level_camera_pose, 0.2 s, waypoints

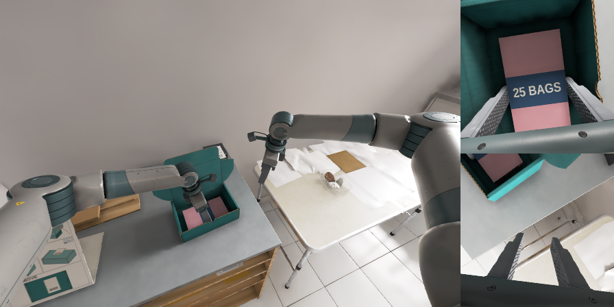R 136 539 528, -9 98 15, 30 -11 95, 49. L -110 696 457, 16 98 7, 44 -1 -90, 96. Base. Camera 719, 0 63 78, 100 0 0
R534635382491598515530489595049 L473674364516598507544499410096 B500500500

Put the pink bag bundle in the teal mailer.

L473676364516598507544500410119
